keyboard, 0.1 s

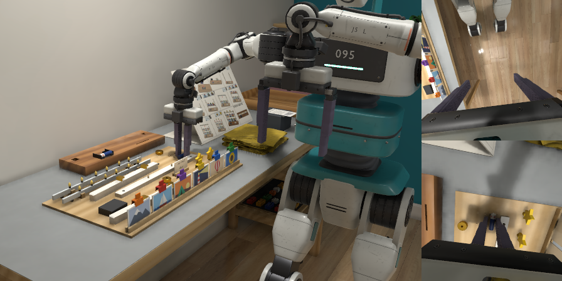R -80 551 1511, 0 100 0, 86 0 -51, 23. L 182 311 939, 0 100 0, 84 0 -54, 128. Base. Camera 574, 1 31 95, 100 -3 0

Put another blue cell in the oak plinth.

R> x23
